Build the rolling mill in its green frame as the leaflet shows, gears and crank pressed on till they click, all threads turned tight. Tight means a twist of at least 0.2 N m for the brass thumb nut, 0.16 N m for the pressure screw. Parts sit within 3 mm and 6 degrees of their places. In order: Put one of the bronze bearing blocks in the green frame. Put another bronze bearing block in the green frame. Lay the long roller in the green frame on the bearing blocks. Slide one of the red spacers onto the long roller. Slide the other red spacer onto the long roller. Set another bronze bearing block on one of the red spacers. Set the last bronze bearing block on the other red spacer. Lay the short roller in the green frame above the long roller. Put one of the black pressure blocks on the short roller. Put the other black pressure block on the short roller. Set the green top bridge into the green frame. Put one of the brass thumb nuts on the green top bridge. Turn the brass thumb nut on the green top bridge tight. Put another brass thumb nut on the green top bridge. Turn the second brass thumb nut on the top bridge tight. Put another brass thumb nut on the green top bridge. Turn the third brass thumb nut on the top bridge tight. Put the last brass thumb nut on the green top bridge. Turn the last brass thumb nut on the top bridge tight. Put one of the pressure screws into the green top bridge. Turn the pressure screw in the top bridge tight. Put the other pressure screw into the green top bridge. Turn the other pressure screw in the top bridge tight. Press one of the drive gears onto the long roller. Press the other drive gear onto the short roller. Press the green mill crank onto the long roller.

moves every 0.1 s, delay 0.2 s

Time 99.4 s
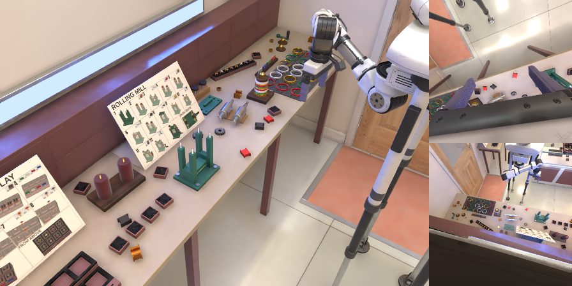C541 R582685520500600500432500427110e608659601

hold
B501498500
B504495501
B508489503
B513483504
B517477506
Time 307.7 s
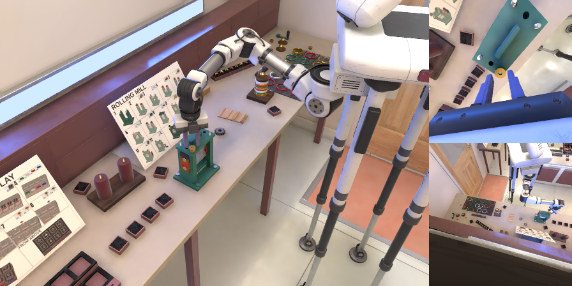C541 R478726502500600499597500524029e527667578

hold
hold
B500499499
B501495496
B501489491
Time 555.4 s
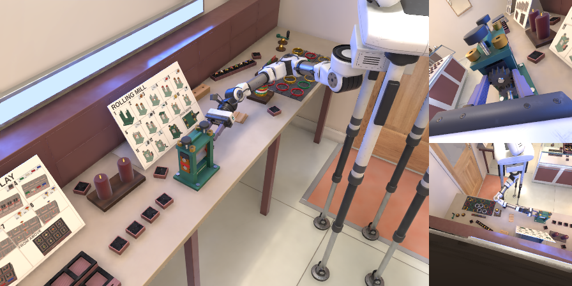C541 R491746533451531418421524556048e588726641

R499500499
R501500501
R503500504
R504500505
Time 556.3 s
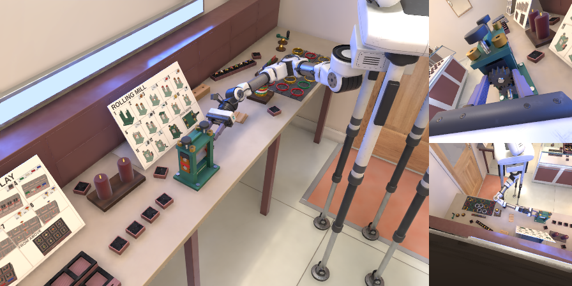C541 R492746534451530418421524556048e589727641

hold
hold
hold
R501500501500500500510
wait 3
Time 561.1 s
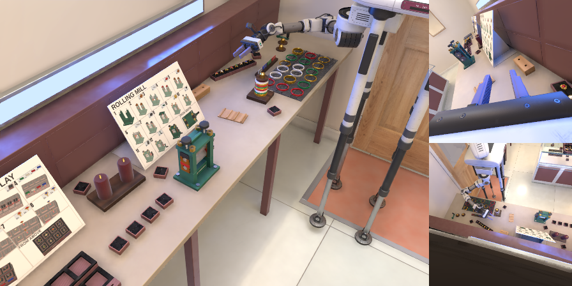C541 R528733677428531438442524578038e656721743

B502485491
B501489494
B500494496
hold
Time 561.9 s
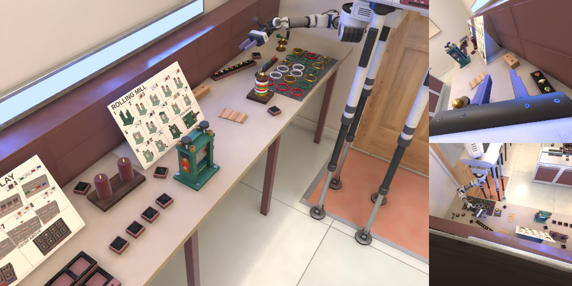C541 R535733694425531441446524581038e666721754

R507499512503498497500
R515497525506497494500
R525494541510495492500
R531494550512493490500
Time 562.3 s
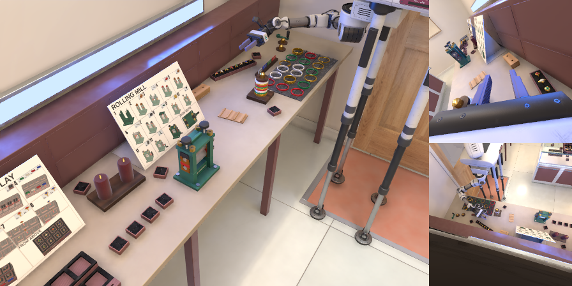C541 R536733695427533440445524580038e667721754

R534494557514492488500
R536494559515492487500
R537494561515492487500
R537496562515492487500
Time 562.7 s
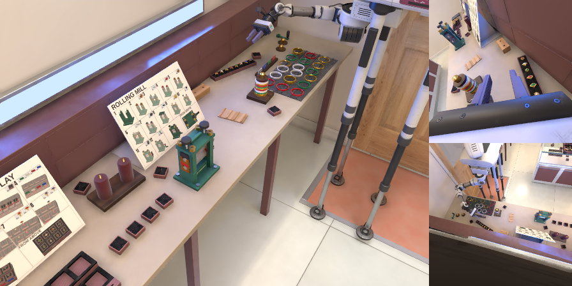C541 R546731711435548441442520579038e675712755

R536500562515492487500
R535504563515492488500
R534507564515492489500
R533510565515492490500
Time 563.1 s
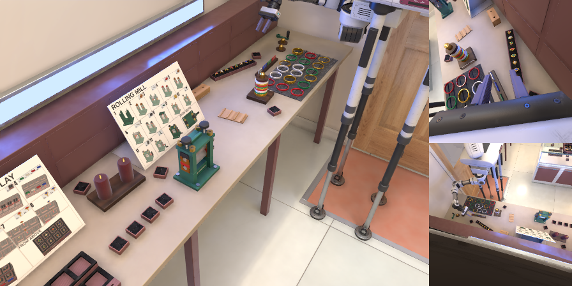C541 R564729739454573449436514576038e679699756

R532512565516493490500
R532513566516493490500
R532513566516493490500
R532514566515493490500
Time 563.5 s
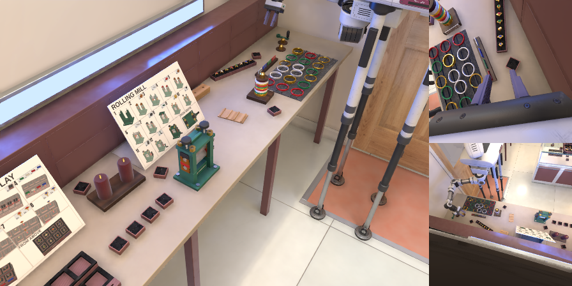C541 R577732765471587461430508571038e679691756

R530518565515493491500
R528523564515493491500
R525531561514493492500
R520538557513494493500
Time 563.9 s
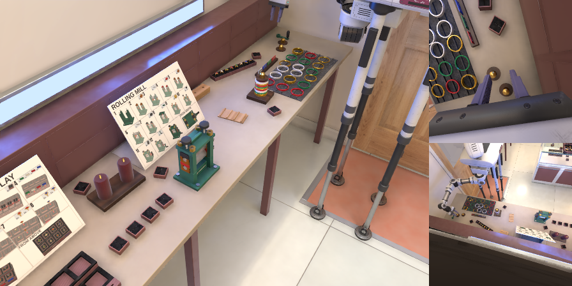C541 R591737791486596478424504565038e676687756

R515544550511495494500
R509544541509496496500
R505537530506498497500
R503527520505499498500
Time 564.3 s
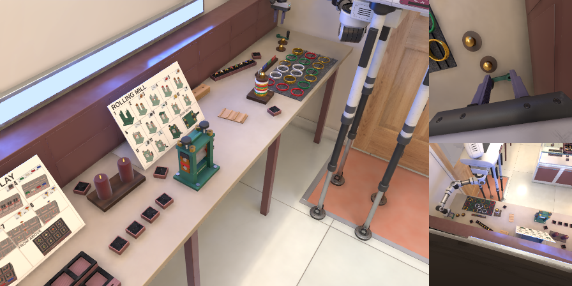C541 R599749812496600492419501559038e669691757

R501515510
hold
hold
hold
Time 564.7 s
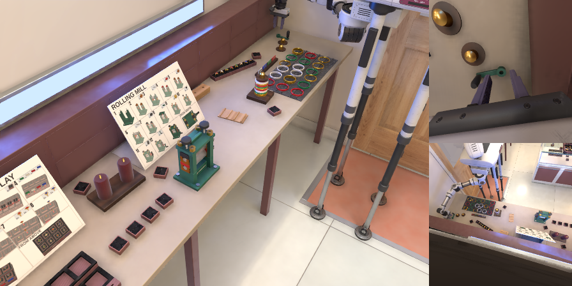C541 R601763823500600499418500557038e664696758

hold
R505509505
R509518510
R507524508
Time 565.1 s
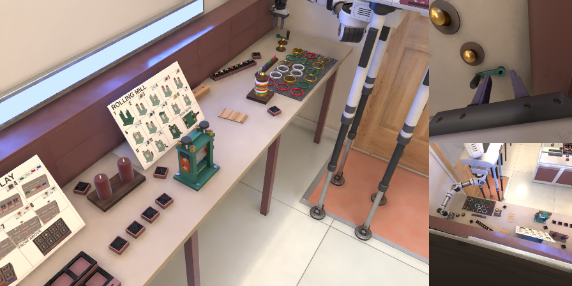C541 R601763823500600500418500557038e664696758

R502524503
R500522500
R501520500
R500513500
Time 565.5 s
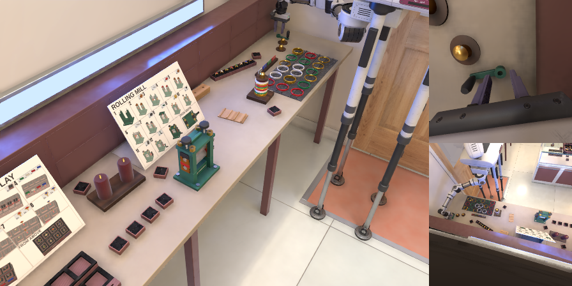C541 R604772826500600500418500557038e662701758

hold
R500500500
hold
hold
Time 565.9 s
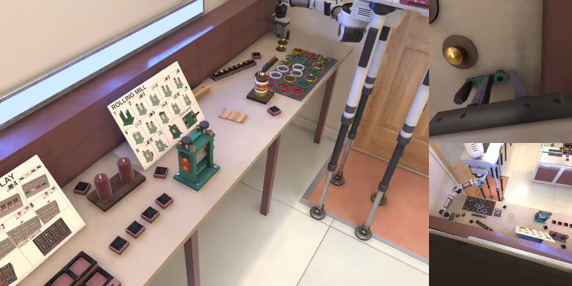C541 R604777826500600500418500557038e662704758

hold
R500500500500500500462
hold
hold
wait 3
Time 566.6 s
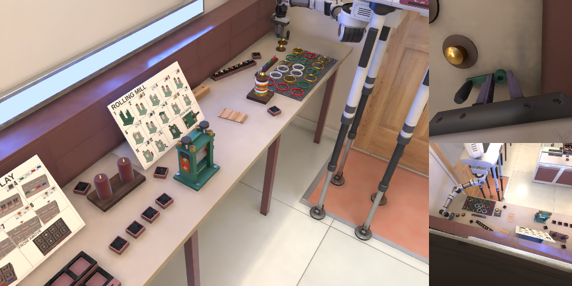C541 R604777826500600500418500557026e662704758

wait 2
R500487500
R499473499
R496462493499499501500
R491461483498498504500
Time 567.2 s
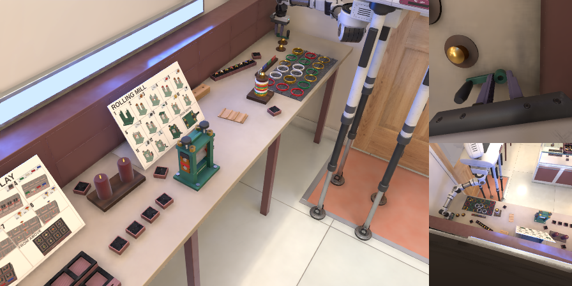C541 R604775826500600500418500557025e662703758

R482466466497496507500
R475471451495494511500
R470473443494492513500
R469472441494492513500
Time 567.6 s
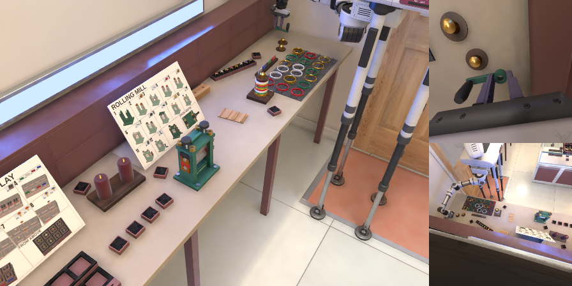C541 R599759816493600498416495553025e669695758

R469472441494492513500
R469472441494492513500
R469473441494492513500
R469473440494492513500
